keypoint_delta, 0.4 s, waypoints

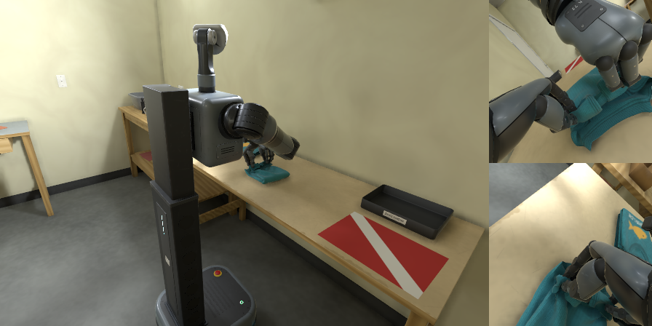R 49 599 1356, 21 93 -30, -54 37 76, 1, tips 16 30 123, 23 47 124, 6 49 125, -13 48 121. L 150 601 1433, 21 93 -30, -53 37 76, 1, tips 15 -38 124, 24 -55 125, 6 -55 125, -13 -48 121. Base. Camera 1448, 1 40 92, 100 -2 0

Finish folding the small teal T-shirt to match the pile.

R500499499517490477482513526t501489501i502527501m500526500r498527501 L501499499479515530517490475t501520501i502480500m500480500r498474501 B500500500
